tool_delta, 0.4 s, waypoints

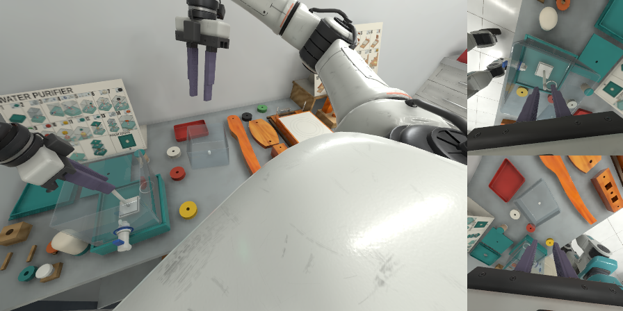R -94 242 447, -13 96 -25, 85 -2 -53, 40. L -334 374 231, 17 97 20, -77 1 64, 30. Base. Head -49 49. Camera 570, 0 75 66, 100 0 0

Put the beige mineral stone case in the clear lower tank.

R500500500 L483499439500500500500 B500500500
